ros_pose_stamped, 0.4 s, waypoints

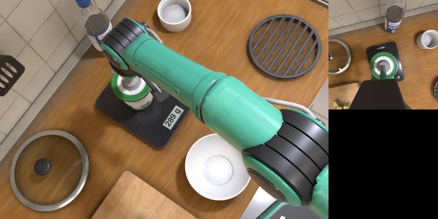R 467 -547 126, 15 -19 -97, -80 -59 0, 0. Camera 353 -177 965, 6 -32 -95, -98 18 -12
pose: {position: {x: 0.4674, y: -0.5474, z: 0.1262}, orientation: {x: 0.886, y: -0.448, z: 0.110, w: 0.053}}
gripper: {position: 0.0000}

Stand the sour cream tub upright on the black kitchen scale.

pose: {position: {x: 0.4701, y: -0.5502, z: 0.1217}, orientation: {x: 0.886, y: -0.448, z: 0.110, w: 0.053}}
gripper: {position: 0.0400}
